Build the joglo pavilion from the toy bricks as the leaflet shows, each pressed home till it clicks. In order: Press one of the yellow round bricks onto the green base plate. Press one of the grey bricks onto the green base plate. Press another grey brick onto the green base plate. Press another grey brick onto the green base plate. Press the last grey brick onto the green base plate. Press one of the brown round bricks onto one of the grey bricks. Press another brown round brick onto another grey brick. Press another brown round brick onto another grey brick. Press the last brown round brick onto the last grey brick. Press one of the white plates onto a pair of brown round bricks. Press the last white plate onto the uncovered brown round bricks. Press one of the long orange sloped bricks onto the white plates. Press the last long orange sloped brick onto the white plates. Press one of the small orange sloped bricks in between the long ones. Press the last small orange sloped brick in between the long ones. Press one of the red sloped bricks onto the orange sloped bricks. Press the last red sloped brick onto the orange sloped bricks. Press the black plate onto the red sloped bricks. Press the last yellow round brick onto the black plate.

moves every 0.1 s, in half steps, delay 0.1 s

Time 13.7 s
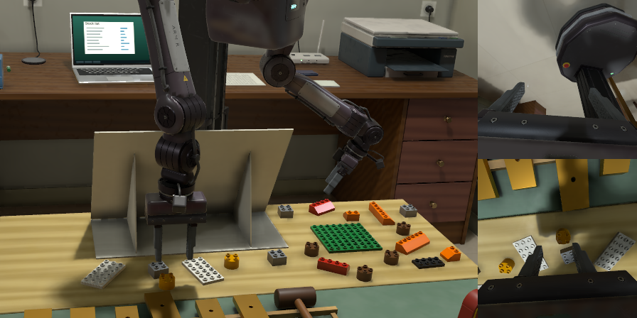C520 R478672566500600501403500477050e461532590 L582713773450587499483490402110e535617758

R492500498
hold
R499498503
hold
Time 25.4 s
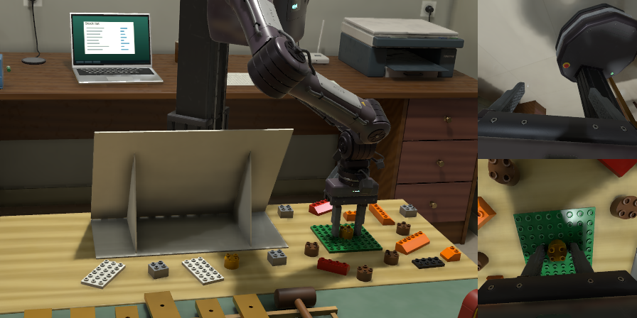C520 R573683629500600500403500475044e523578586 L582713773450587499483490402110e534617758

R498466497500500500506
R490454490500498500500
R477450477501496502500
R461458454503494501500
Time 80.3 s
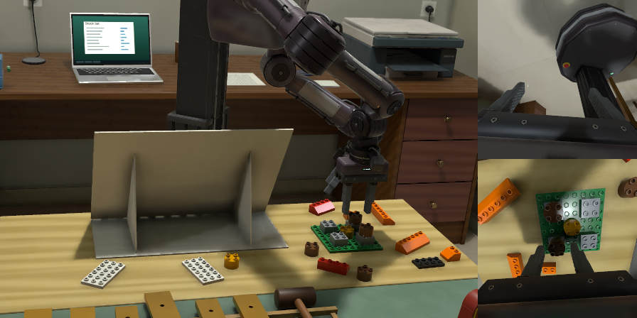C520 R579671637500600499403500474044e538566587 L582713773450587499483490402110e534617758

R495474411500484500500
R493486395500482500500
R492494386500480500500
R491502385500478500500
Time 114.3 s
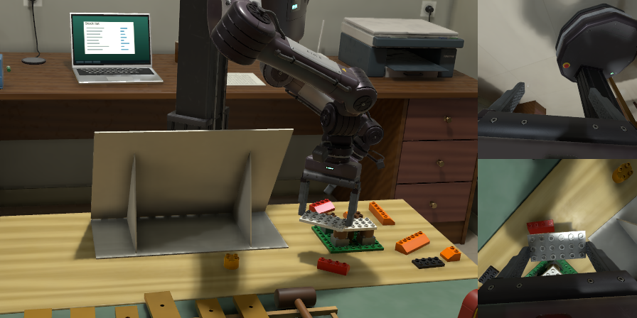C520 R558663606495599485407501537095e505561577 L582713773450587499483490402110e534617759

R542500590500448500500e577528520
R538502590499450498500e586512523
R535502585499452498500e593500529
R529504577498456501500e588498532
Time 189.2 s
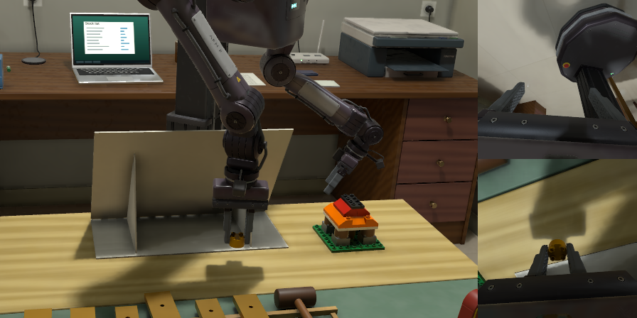C520 R511670591500600500400500496030e467541585 L582713773450587499483490402110e535617759

R595456536503490501500
R603458541503488501500
R605460544503486501500
R607464546503486501500
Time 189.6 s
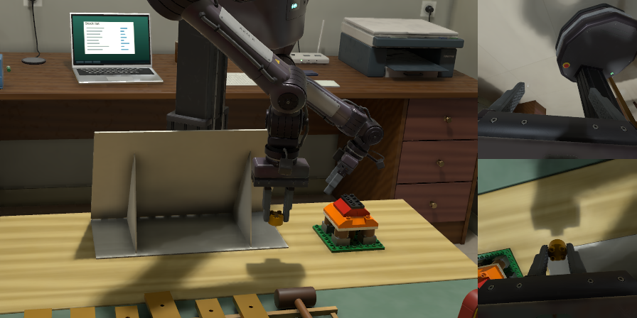C520 R533661598500600502401500487030e474544581 L582713773450587499483490402110e535617759

R606470548501488502500
R606476551501488502500
R601480562500490500500
R591482576499494498500
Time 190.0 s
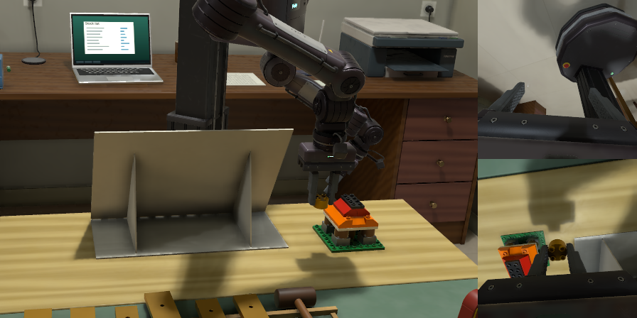C520 R556655609499600503403500477030e496550576 L582713773450587499483490402110e534617759

R575484584496496498500
R559490583496498498500
R540504562496500498500
R523518540
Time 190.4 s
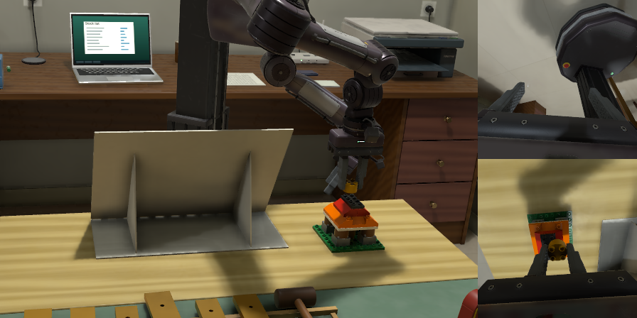C520 R572652627500600501403500475030e521556578 L582713773450587499483490402110e534617759

R511522519
R503518508
R499510503
R498502501
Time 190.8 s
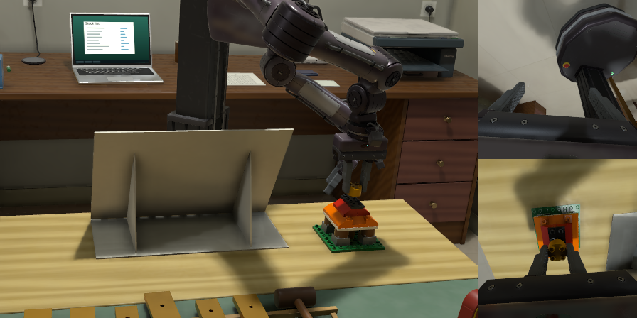C520 R575657631500600500403500475030e528560581 L582713773450587499483490402110e534617759

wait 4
R497498499
hold
hold
hold
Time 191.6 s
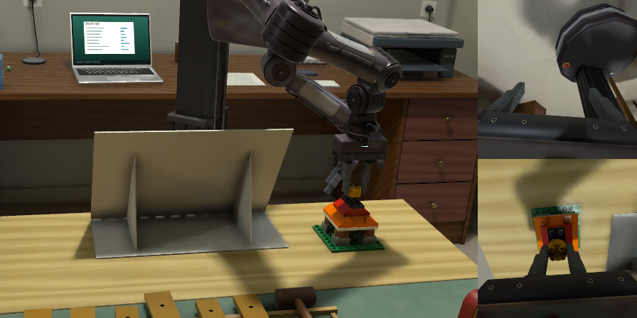C520 R575657630500600500403500475030e527560581 L582713773450587499483490402110e534617759

R498508501
R498514501498500501500
R497512499
R499506498
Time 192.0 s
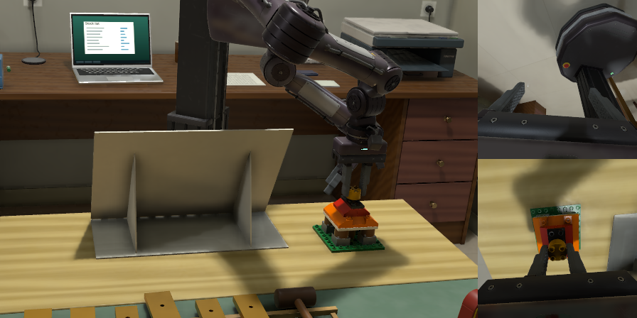C520 R575659630499600500403499475030e528561581 L582713773450587499483490402110e534617759

R498504501
hold
hold
hold
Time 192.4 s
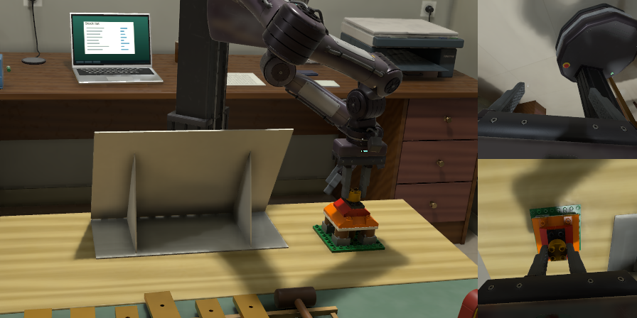C520 R575660630499600500403499475030e528561582 L582713773450587499483490402110e534617759

hold
R497506499
R497510499
R497514499
R497518499
R497518499
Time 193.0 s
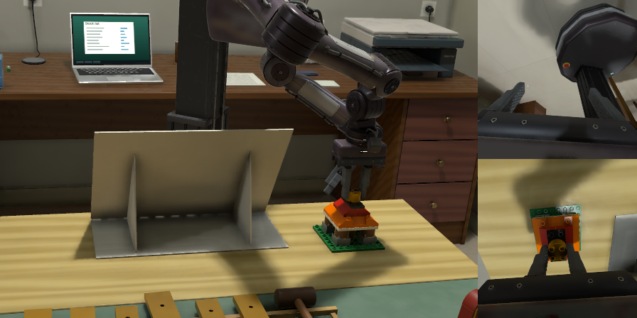C520 R575660630500600500403500475030e528561582 L582713773450587499483489402110e534617759

hold
hold
R497506499500500500510
R497500499500500500514
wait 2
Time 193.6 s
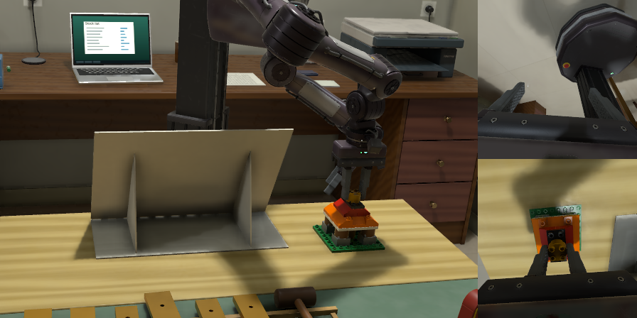C520 R575660630500600500403500475030e528562582 L582713773450587499483490402110e535617759

R498498501
hold
hold
R498496501
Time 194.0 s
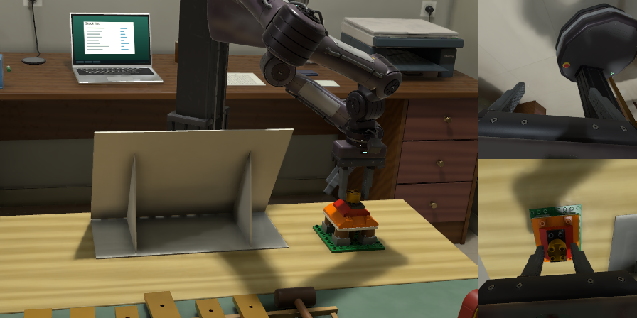C520 R575660630500600500403500475044e528562582 L582713773450587499483490402110e534617759

R498482501
R498466504
R497450514
R497440531500500500540e524466500
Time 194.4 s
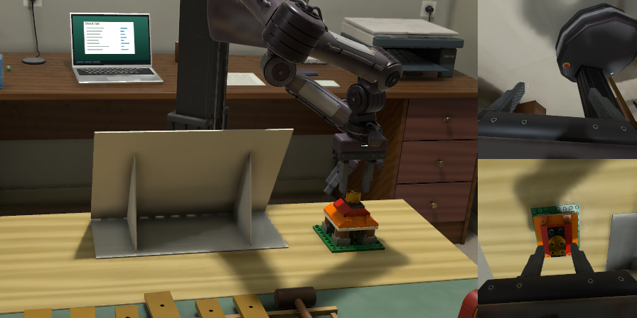C520 R575655631500600500403500475044e528560581 L582713773450587499483490402110e534617759

R496442558500500500540e554454511
R495452581500500500540e578450529
R494464589500500500540e586450540
R495474584500500500540e583450547
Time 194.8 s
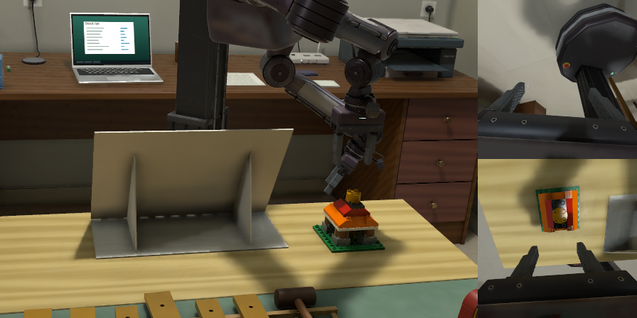C520 R574644645500600500403500475073e538551584 L582713773450587499483490402110e534618759

R494484565501500502530e562472545
R495490545e538494530
R496496522500500500500
hold
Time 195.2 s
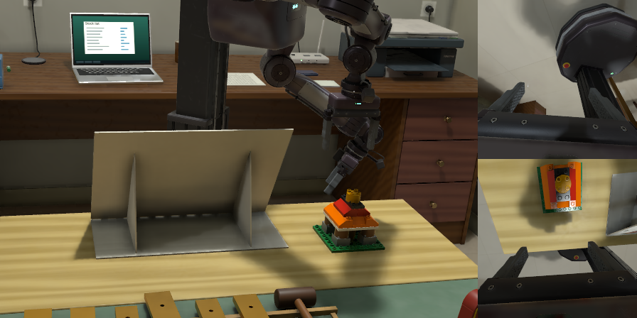C520 R573640658500600500403499475109e552544593 L582713773450587499483490402110e534617759

hold
hold
hold
hold
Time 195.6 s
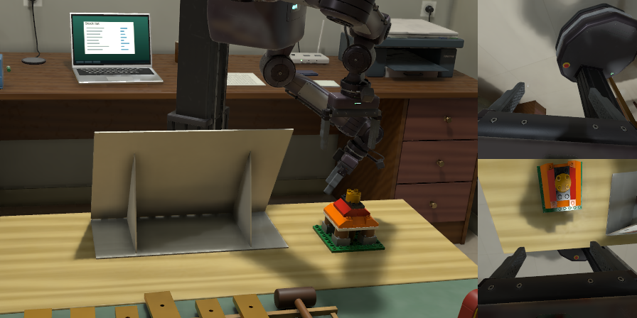C520 R573640658500600500403500475110e553545593 L582713773450587499483490402110e534617759

hold
hold
hold
hold
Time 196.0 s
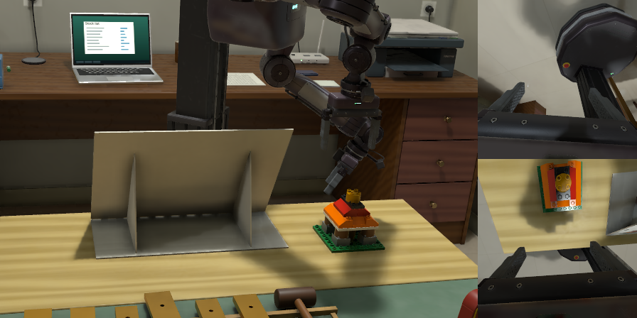C520 R573640658500600500403500475110e553545593 L582713773450587499483490402110e534617759

hold
hold
hold
hold
